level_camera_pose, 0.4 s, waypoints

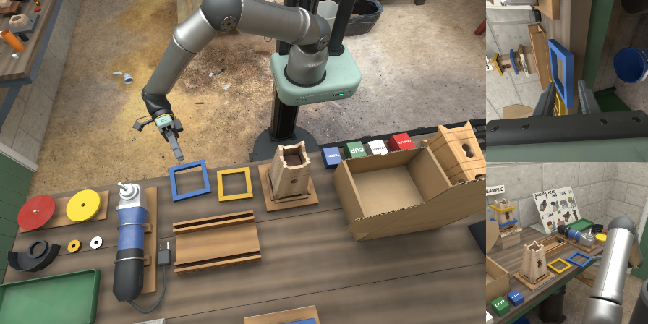R -240 689 409, 39 35 -85, -15 94 32, 34. Base. Camera 712, -5 87 48, 100 5 0
R440672352539535415485594532034 B500500500

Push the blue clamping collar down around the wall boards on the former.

R441676349545512412495599510034
